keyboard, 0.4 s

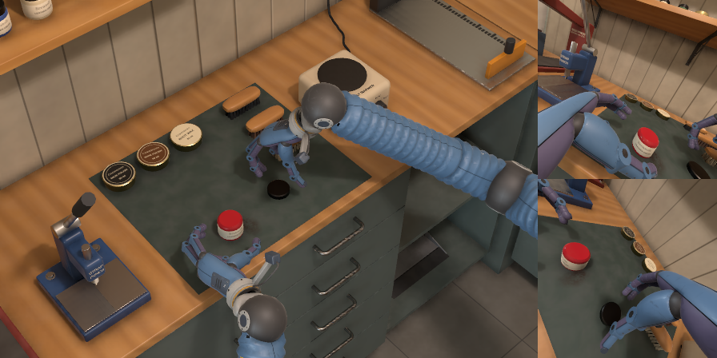R 0 1395 1242, 6 100 -6, -89 8 46, 82, tips 15 -7 142, 23 90 142, 6 90 142, -9 31 71. L -105 1389 1075, 12 34 93, 98 11 -17, 93, tips 15 12 141, 24 -96 142, 6 -95 142, -9 -32 71. Camera 1449, -1 75 66, 100 2 0

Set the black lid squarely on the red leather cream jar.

R> a1 f4 i1 q1 l2 x1 L> d1 f6 w4 k1 j1
